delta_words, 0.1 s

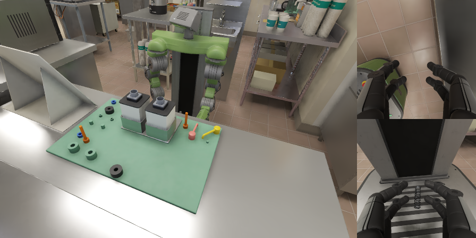R 72 1022 1209, 28 50 82, 95 0 -32, 34, tips 18 -25 147, 18 25 147, -18 25 146, -18 -25 146. L 147 960 788, 0 100 0, -60 0 -80, 59, tips 18 29 147, 18 -46 152, -18 -30 147, -18 30 146. Base. Camera 1353, 3 64 77, 100 -4 0

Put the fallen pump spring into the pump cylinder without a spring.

R down 1 open 1t500500500i500500500m500500500r500500500 L down 1 tipaway 0 close 1t500500499i500500500m500500500r500499500 B500500500
